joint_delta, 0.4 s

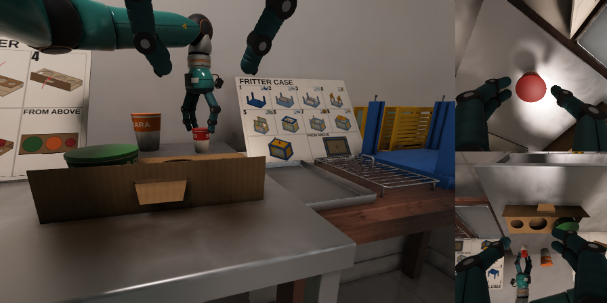R joints 125 19 -57 116 74 -93 -20, 329 183 178, 30 40 -87, -79 62 1, 66, tips 0 -42 146, 12 41 147, -12 41 147. L joints 92 76 -48 70 -94 100 -85, 595 431 72, 0 0 -100, -18 -98 0, 63, tips 0 41 145, 12 -40 146, -12 -40 146. Torso joints 362. Base. Head 34 13. Camera 169 53 135, 80 55 -23, 57 -82 0

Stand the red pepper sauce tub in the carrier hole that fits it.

R500500500500500500500499t500500500i500500500m500500500 L491499499502499490501493t500495500i500505500m500505500 E500500
